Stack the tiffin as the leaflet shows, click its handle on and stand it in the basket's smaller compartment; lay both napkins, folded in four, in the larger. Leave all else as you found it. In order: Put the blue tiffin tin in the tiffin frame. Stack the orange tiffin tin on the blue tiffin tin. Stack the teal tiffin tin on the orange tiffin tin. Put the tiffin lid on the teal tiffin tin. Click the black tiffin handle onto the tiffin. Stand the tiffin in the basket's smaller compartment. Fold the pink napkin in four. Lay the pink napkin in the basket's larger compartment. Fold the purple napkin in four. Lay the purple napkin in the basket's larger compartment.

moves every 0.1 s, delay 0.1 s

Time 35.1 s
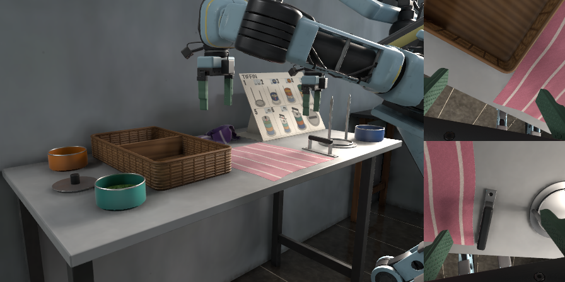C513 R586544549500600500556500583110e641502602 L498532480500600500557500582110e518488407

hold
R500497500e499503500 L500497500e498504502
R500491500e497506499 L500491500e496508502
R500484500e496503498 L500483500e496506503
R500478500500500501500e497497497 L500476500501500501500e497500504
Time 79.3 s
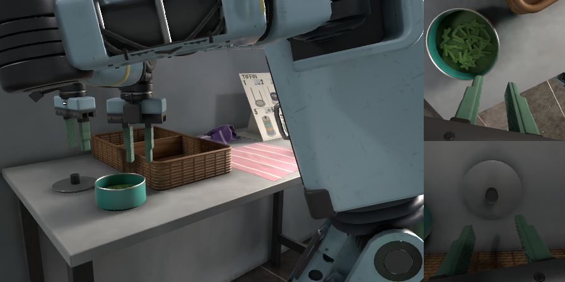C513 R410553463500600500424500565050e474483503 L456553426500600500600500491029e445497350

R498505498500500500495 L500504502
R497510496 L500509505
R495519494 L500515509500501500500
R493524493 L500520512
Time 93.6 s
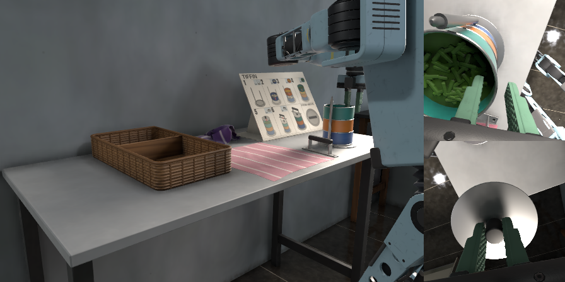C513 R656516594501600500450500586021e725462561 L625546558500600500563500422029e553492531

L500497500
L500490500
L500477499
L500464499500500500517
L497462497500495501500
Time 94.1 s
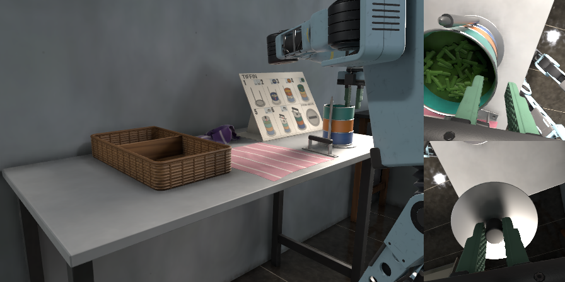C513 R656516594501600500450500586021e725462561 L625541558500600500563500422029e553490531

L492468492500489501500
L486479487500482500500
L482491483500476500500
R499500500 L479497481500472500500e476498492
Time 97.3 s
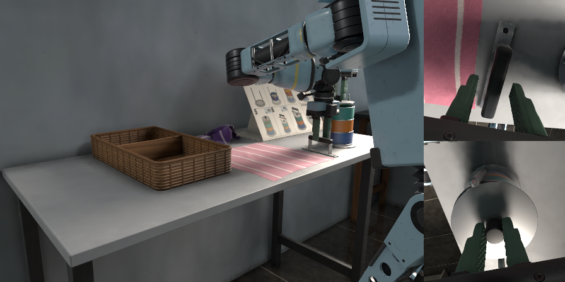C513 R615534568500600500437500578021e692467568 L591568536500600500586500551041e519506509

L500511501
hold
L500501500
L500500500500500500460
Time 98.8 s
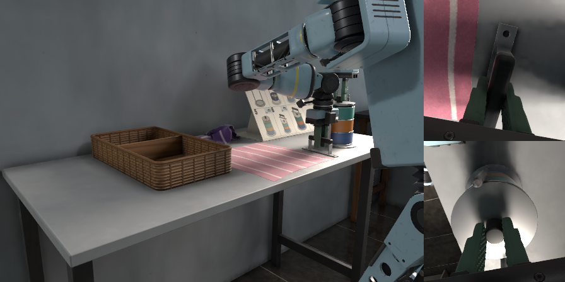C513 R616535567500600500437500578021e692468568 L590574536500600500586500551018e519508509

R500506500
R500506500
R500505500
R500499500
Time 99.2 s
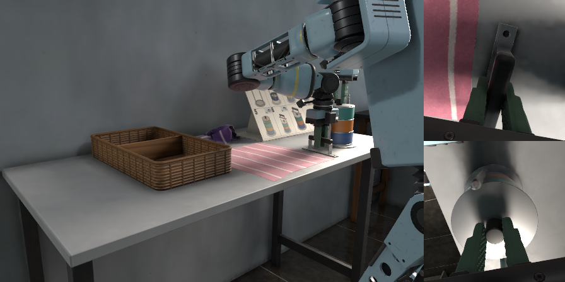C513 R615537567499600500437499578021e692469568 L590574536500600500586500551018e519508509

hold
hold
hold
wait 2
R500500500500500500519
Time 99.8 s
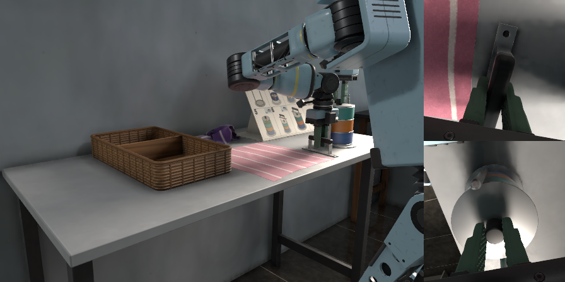C513 R615537567500600500437500578021e691469569 L590574536500600500586500551018e519508509

hold
hold
hold
hold
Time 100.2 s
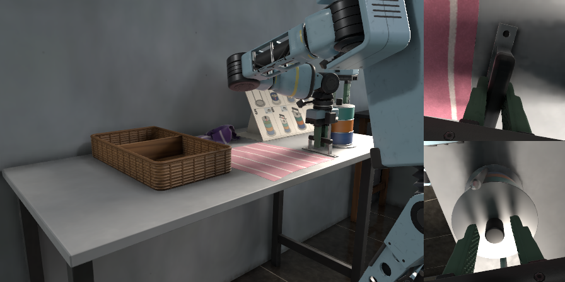C513 R615537567500600500437500578040e691469568 L590574536500600500586500551018e519508509

hold
R500497500
R500491500 L500499500
R501480500 L500493499
R504467501 L499483499
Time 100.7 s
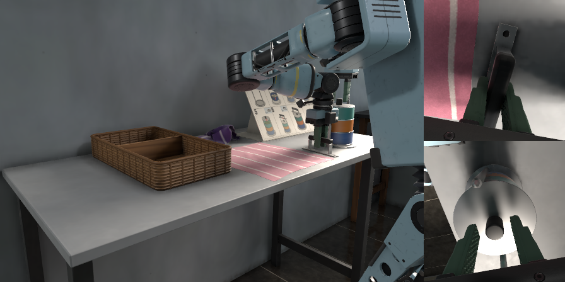C513 R615535567500600500437500578040e692468568 L590573536500600500586500551018e519508509

R513462503500503500500 L498472500500501500500
R528469506501506500500e528480495 L498461502500504500500
R542478508500509500500 L499452506500509500500
R553485510500511500500 L501446512500514500500
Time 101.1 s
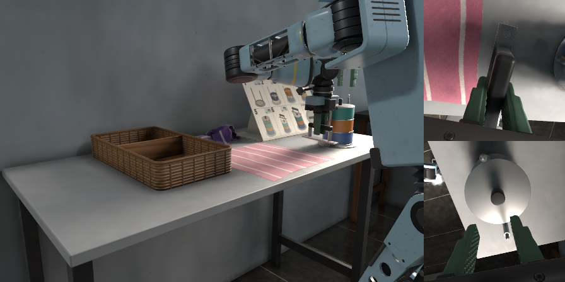C513 R627520569499600501444499583040e704460566 L589557538500600501589500545018e517500510

R558491511500512499500 L502445516499517500500
R560492512500513499500 L502443518499518500500e506465513
R559492511499513500500e555501481 L501444519499519500500e508465512
R559491511499512500500e552502477 L501446519500520500500e509468510
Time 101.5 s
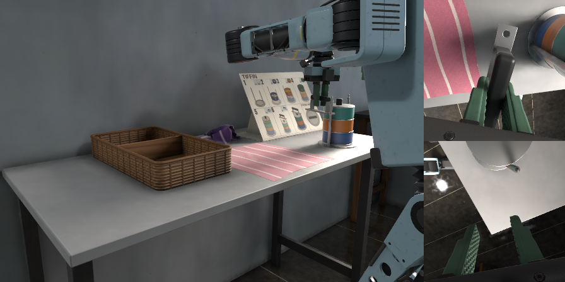C513 R652516574500600500460499592040e728460559 L590533545500600500598500520018e520486515

R551492509500511499500e543502478 L502454521500521500500
R537495506500508499500 L502469523500524501500
R522497505500505499500 L501483526500527500500e513485509
R509499503 L501493529500528500500e512485508
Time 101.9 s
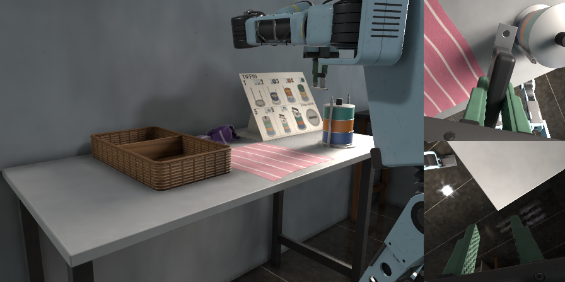C513 R668513576500600501471499596040e740461552 L591519553500600500600500490018e523478518

L501498530500529500500e513490508
L502500529500530500500
L502500529500530500500
L502501529501529500500
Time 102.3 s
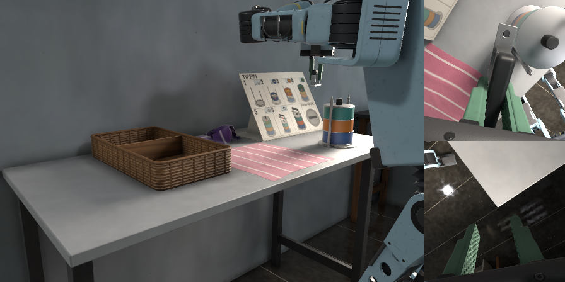C513 R669513577500600500472500596040e742462551 L592518566500600499586499449018e529474522

L502500525501525500500
L501500518500519500500
L501500511500512500500
hold
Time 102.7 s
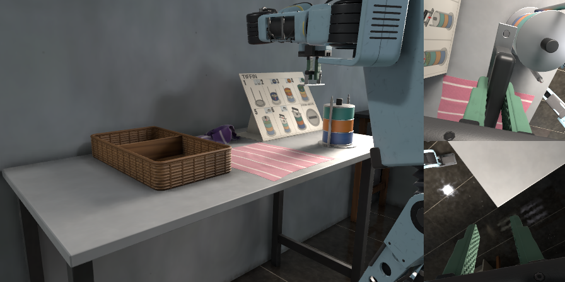C513 R669513577500600500472500596040e742462551 L593518576500600499564499423018e536475526

hold
hold
L505500498
L511501496
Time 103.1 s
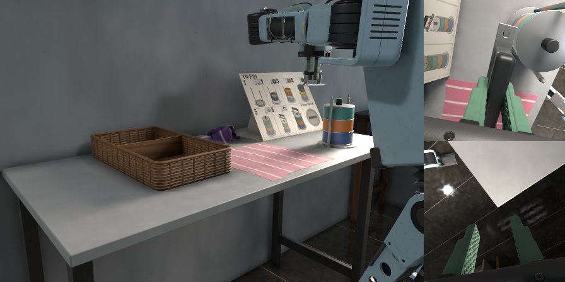C513 R669513577500600500472500596040e742462551 L593518576500600500563500422018e536475526

L521502493
L529503491501500500500e514498507
L534504490e518498508
L536505489500499500500e521500509
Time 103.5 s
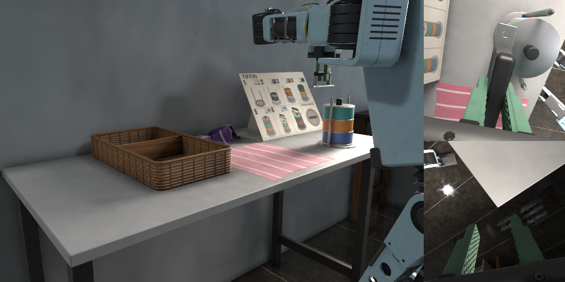C513 R669513577500600500472500596040e742462551 L605520572500600500563500423018e542475528

L534506489500499500500
L528509491
L518509495
L510510497
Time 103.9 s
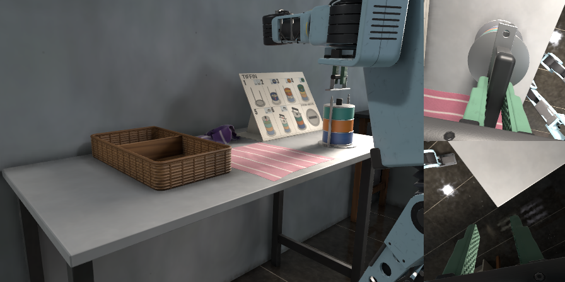C513 R669513577500600500472500596040e742462552 L616522568500600500564501423018e549476531

L504508499
L501506500
L500503500
hold
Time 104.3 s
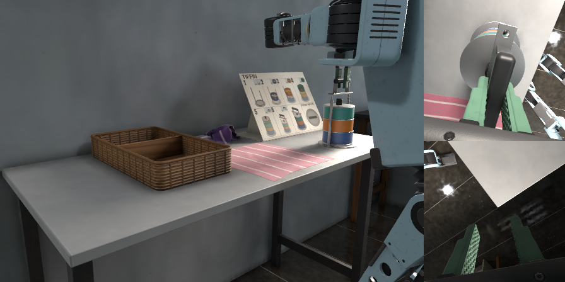C513 R669513577500600500472500596040e742462552 L618526568500600500564500423018e550478531

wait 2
L499502500
L499505501
L500506501
L500505500
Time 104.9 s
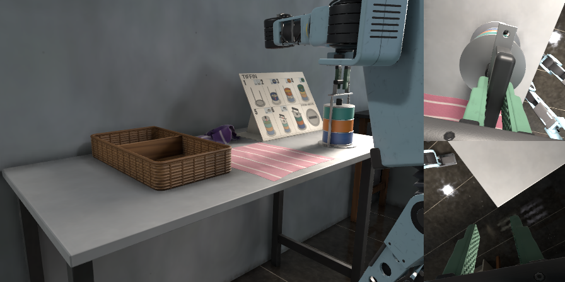C513 R669513577500600500472500596040e742462551 L618527568500600500564500423018e550479531

L500506500
L499506500
L500506500
L499506500
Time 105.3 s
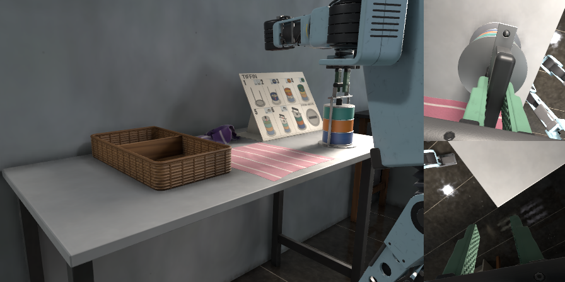C513 R669513577500600500472500596040e742462551 L618529568500600501564500423018e550480531

L499508500
L499510500
L499513500
L499515500
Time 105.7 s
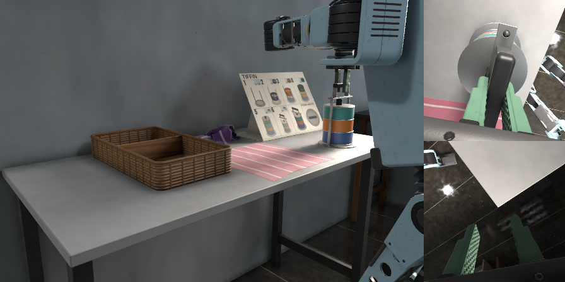C513 R669513576500600500472500596040e742462551 L618529568501600501564500423018e550480531

L499517500
L500500501500500500500
L499498500
R500499501
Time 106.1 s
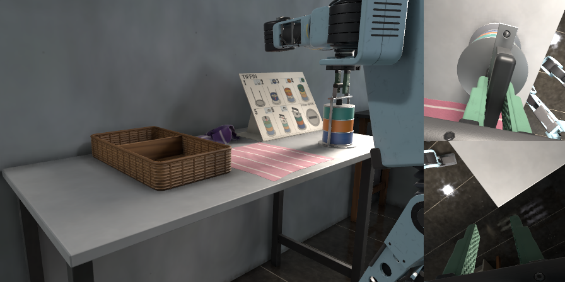C513 R669514576500600500472500596040e742462552 L618530568501600501564500423018e550481531

hold
L500498500
hold
L500498500500500501500
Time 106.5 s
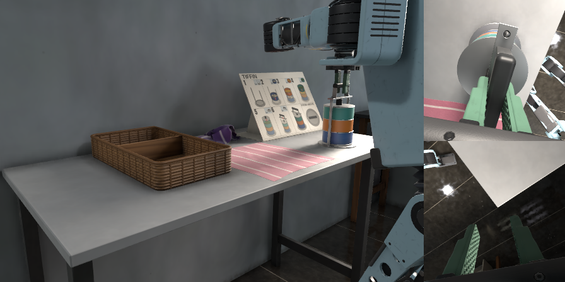C513 R669513577500600500472500596040e742462551 L618530568501600501564500423018e550481531

L500496499
L499494499
L499486499
L500477500
L497469499
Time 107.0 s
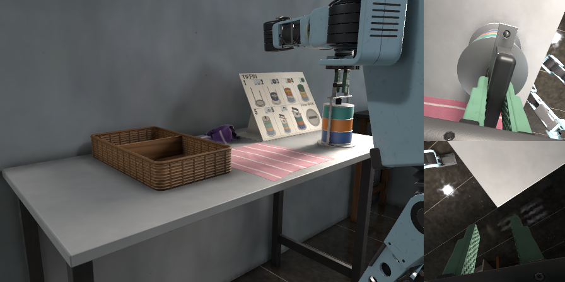C513 R669513577500600500472500596040e742462552 L617529568500600500564501423018e550480531

L491462497500501500500
L478465495500504500500
L464473493500506500500e471486488
L452482490500507501500e461482481
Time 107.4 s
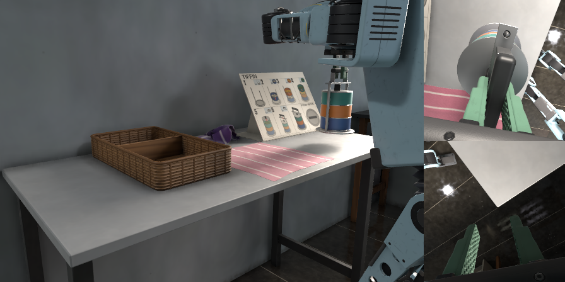C513 R669513577500600500472500596040e742462551 L613515567500600500562500421018e547474530

L447485489499508501500e458482476
L445486489499509501500e458490474
L445487489499509500500e459497472
L445487489500508500500e461495469
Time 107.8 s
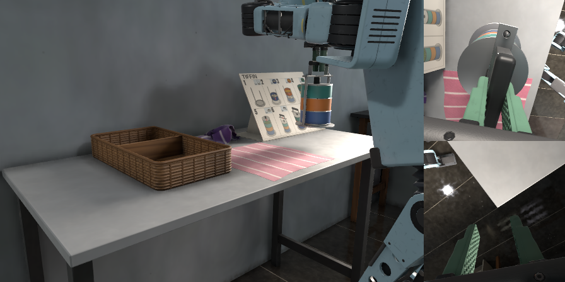C513 R669513577500600500472500596040e742462551 L591510563499600500552500415018e529469521

L445485489500508500500e465487466
L445487488500508501500e468490466
L446486488500509501500e471497467
L448488489500508500500e475501469
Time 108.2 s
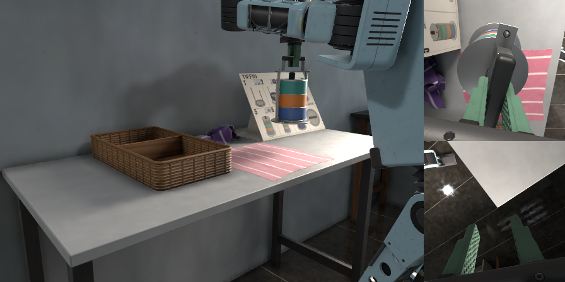C513 R669513577500600500472500596040e742462552 L564505559499600500539500408018e510466504

L451487491500507500500e479499470
L461488493500506500500e485499477
L474491494500504500500e491496484
L488494497500502500500e496496492
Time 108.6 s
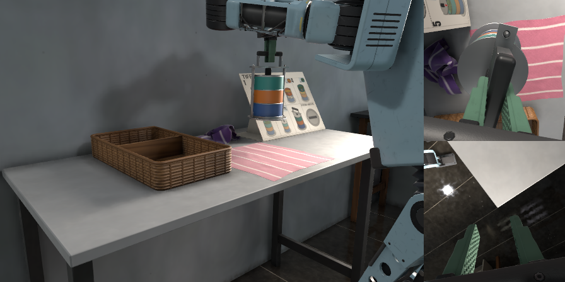C513 R669514577500600500472500596040e742462551 L545501555499600500529500404018e503466494

Le499496497
hold
L501495500
hold
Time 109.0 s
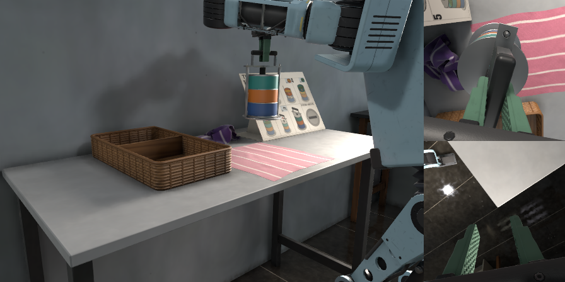C513 R669513577500600500472500596040e742462552 L543501555499600500528500404018e502466493

hold
hold
B502503505
B504509513
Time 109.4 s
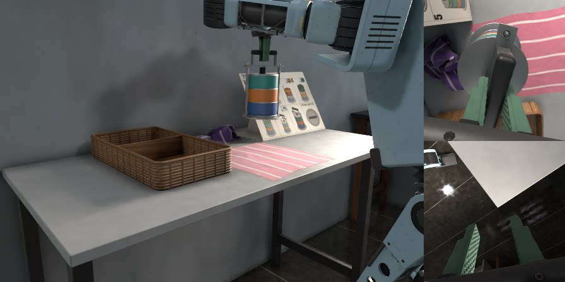C513 R669513577500600500472500596040e742462552 L543501555499600500528500404018e502466493

B507516522
B509522530
B511527537
B513531543
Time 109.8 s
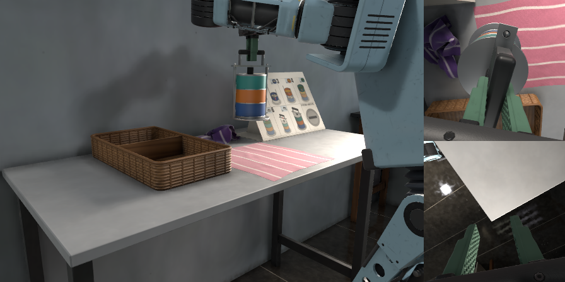C513 R652514580500600500465500594040e730462558 L528501549500600500535500406018e494466486

B514534547
B515535549
B515536550
B514535549
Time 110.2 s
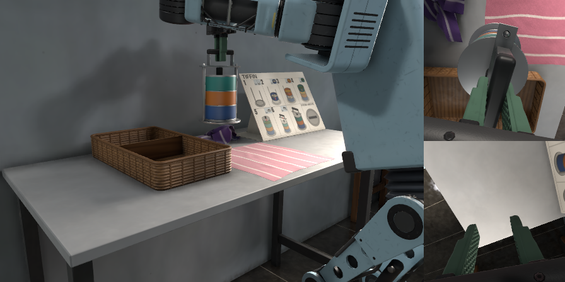C513 R619513582500600500452500588040e700462572 L500501534499600500548500412018e476466467

B513533546
B512530542
B511525536
B509520528
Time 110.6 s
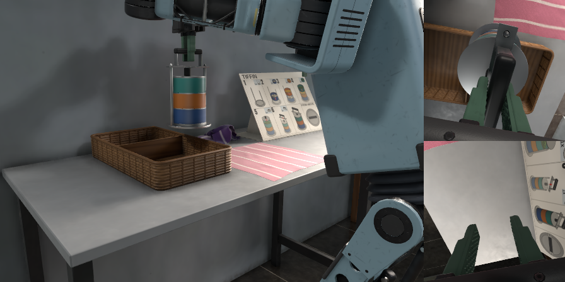C513 R585513580501600501440500580040e662462582 L474501514500600500560500420018e459466442

B506514519
B503507510
hold
hold
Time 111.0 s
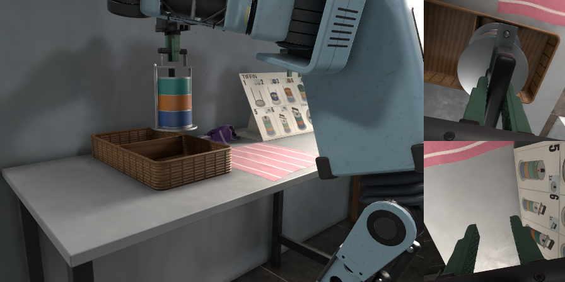C513 R576513578501600501437500578040e653462583 L468501509500600499563500423018e455466436

hold
hold
hold
hold
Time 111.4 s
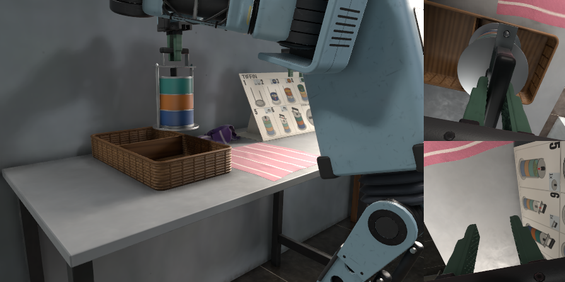C513 R577513578500600501437500578040e654462583 L469501509500600500563500423018e456466436

hold
hold
L495496503
L488497508
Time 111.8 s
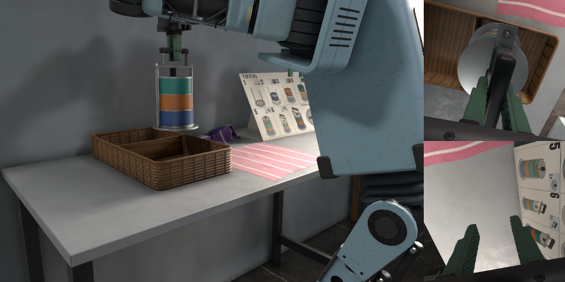C513 R577513578500600501437500578040e654462583 L468501510500600499563500423018e456466437

L478497515
L470497521
L464496525
L462497526
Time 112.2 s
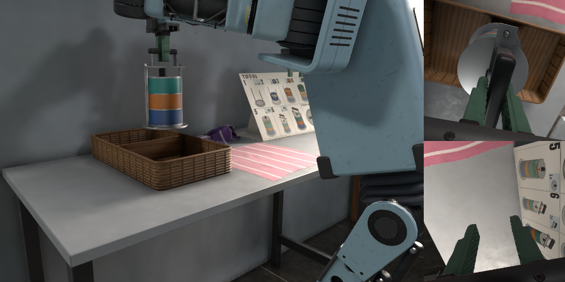C513 R577513578500600501437500578040e653462583 L458501517500600499563500423018e456466441

L461497526501500500500e509495529
L462498525e511495531
L467500522e512497531
L474505519e512501530
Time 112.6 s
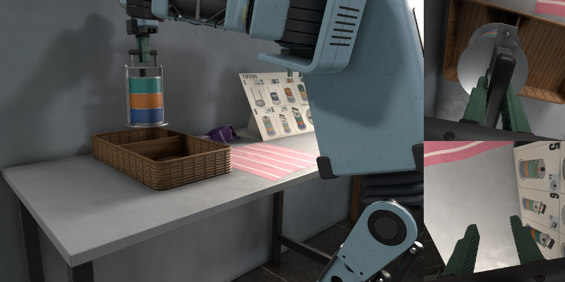C513 R577514578500600501437500578040e653462583 L441502528500600500563500423018e460465454

L482511514e509504522
L489519508e504508512
L494525503e500512503
L498528501e498514499
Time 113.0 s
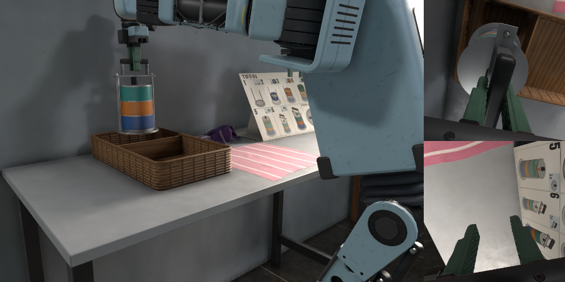C513 R577514578500600501437500578040e653462583 L434510533500600500563500423018e464468463

L500528500e497514497
L501526500e498513497
L501518500e499509498
L501509500e500504499
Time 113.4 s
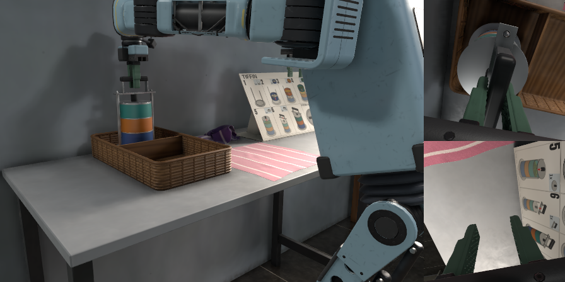C513 R577513578500600501437500578040e654462583 L434523534499600500563500423018e462475462

L501503499e500502500
Le500499500
hold
hold
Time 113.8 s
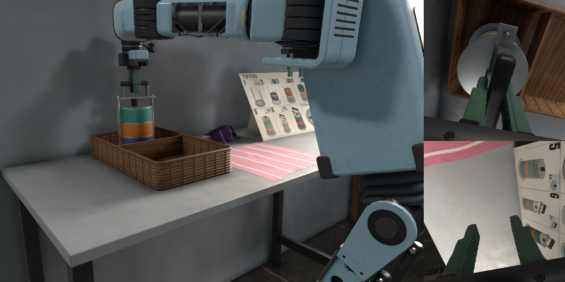C513 R577513578500600501437500578040e654462583 L434526534500600500563500422018e462476462

hold
hold
L501495499
L502495499
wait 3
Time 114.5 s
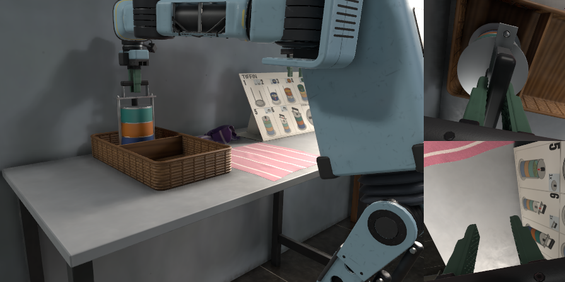C513 R577513578500600501437500578040e654462583 L434526533500600500563500422018e462476461

L500497500
L500499500
L501501500
L501502500
L501502499
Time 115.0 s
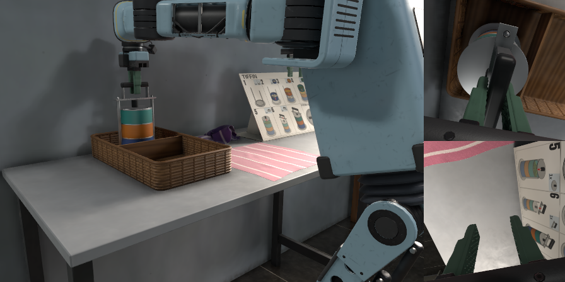C513 R577513578500600501437500578040e654462583 L434527534500600500563500422018e462477462

L500502500
L500501500
L501501500
L501503500
